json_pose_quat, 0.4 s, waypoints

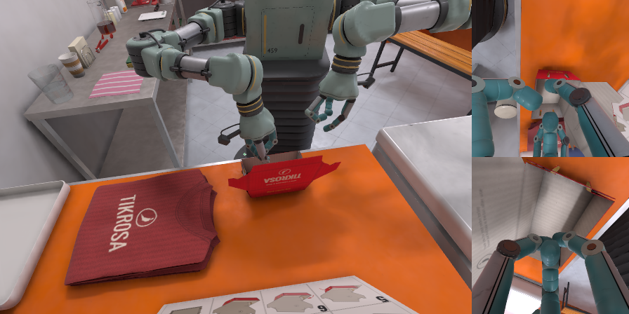R 524 -48 104, 12 25 -96, -99 -6 -14, 7, tips 0 -4 141, 9 6 147, 17 -10 108. L 441 112 147, 21 -8 -97, 58 81 5, 10, tips 0 0 147, 17 -9 108, -17 -10 108. Base. Camera 943 -43 571, -66 -14 -74, -12 99 -8
{"right": {"position": [0.524, -0.048, 0.104], "rotation": [0.133, -0.726, 0.674, 0.042], "gripper": 0.007, "thumb": [0.000, -0.004, 0.141], "index": [0.009, 0.006, 0.147], "middle": [0.017, -0.010, 0.108]}, "left": {"position": [0.441, 0.112, 0.147], "rotation": [0.112, 0.306, 0.945, -0.008], "gripper": 0.010, "thumb": [0.000, 0.000, 0.147], "index": [0.017, -0.009, 0.108], "middle": [-0.017, -0.010, 0.108]}, "base": [0.000, 0.000, 0.000]}

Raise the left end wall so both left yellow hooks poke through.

{"right": {"position": [0.504, -0.119, 0.152], "rotation": [0.120, -0.729, 0.674, 0.030], "gripper": 0.006, "index": [0.008, 0.005, 0.147], "middle": [0.017, -0.009, 0.109]}, "left": {"position": [0.433, 0.116, 0.155], "rotation": [0.110, 0.306, 0.946, -0.008], "middle": [-0.016, -0.009, 0.109]}}
